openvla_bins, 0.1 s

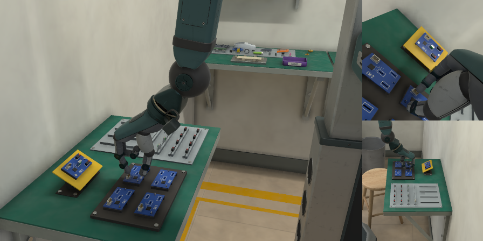R -97 102 721, 0 91 41, -96 -11 26, 9, tips 15 29 125, 15 64 126, 7 44 74. Base. Camera 427, 0 -91 -41

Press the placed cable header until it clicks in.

128 130 129 128 128 128 25 128 128 128 128 128 128 128 128 128 128 128 128
